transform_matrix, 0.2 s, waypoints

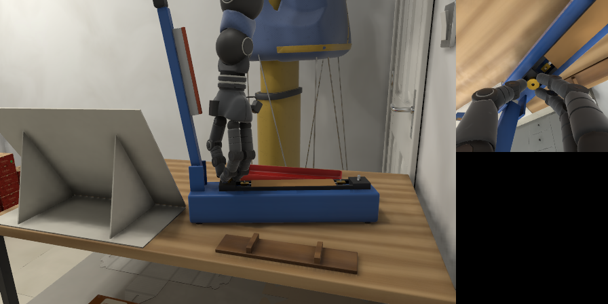R 253 -1004 109, -4 -12 -99, 94 -35 0, 16, tips 0 -21 177, 15 18 178, -15 17 178. Base. Camera 693 -1597 356, -57 78 -27, 81 58 -4
matrix: 0.350 0.936 -0.041 0.253 0.928 -0.352 -0.122 -1.004 -0.129 0.004 -0.992 0.109; gripper: 0.016; thumb: 0.000 -0.021 0.177; index: 0.015 0.018 0.178; middle: -0.015 0.017 0.178
base: 0.000 0.000 0.000

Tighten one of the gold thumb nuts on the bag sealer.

matrix: 0.597 0.799 -0.074 0.254 0.792 -0.601 -0.104 -1.003 -0.128 0.003 -0.992 0.109; gripper: 0.000; thumb: 0.000 -0.010 0.173; index: 0.015 0.010 0.175; middle: -0.015 0.012 0.176
